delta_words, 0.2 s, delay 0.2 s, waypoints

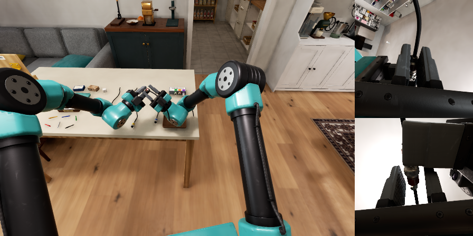R -134 432 604, -71 -66 24, -65 50 -58, 29. L -158 455 636, 62 -26 74, -53 -83 15, 14. Camera 703, 0 71 70, 100 0 0

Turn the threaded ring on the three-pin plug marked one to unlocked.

R left 1 near 1 tipnear 1 cw 1 tipleft 2 close 11 L right 0 cw 1 close 13
